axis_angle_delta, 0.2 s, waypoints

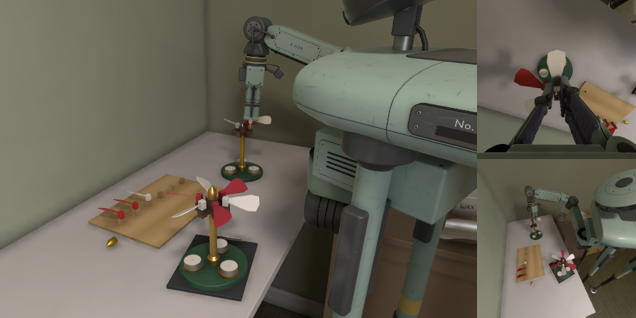R 678 -180 1062, 3 6 -100, -76 65 2, 10. Base. Camera -108 551 1362, 70 -60 -39, -65 -76 1

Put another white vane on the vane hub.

position: 0.0 0.0 -0.2; rotation: -0.74 -0.04 0.67 0.4; gripper: 0.6
base: -0.1 0.0 0.0
